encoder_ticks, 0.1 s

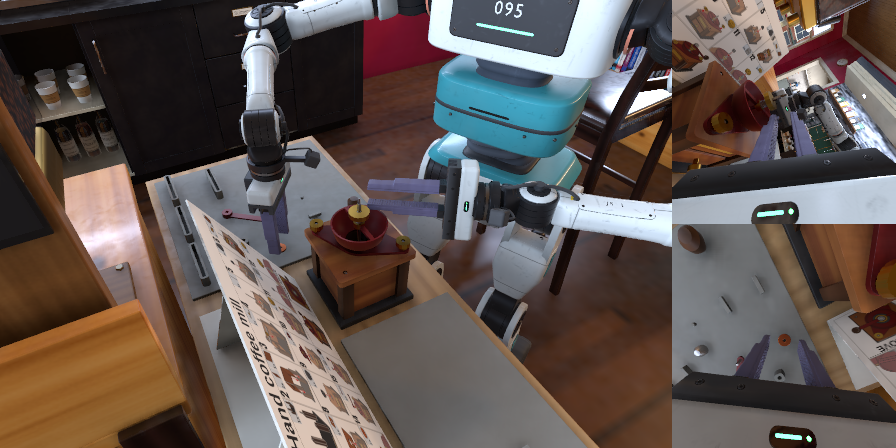R joints 73 47 -89 90 -102 78 -74, 490 -260 819, 0 0 -100, 88 48 0, 52. L joints 35 43 -73 119 -42 -8 -16, 423 -67 981, 46 -89 -4, -19 -15 97, 25. Torso joints 386. Base. Camera 933 272 1455, -57 -48 -66, -62 78 -3
2876,2578,1031,3073,888,2936,1206,52,2448,2540,1213,3401,1573,1960,1863,25,386,0,0,2048

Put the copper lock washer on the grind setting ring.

2876,2578,1032,3073,888,2936,1207,52,2391,2511,1249,3401,1578,1945,1888,25,386,0,0,2048
